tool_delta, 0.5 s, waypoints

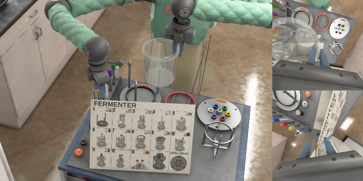R -122 988 1053, 0 100 0, 42 0 -91, 41. L 190 889 1183, 2 100 -1, 96 -2 -29, 14. Base. Camera 1304, 2 68 73, 100 -2 0

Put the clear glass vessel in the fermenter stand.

R499499500500500500500 L578413544502500500486 B500500500
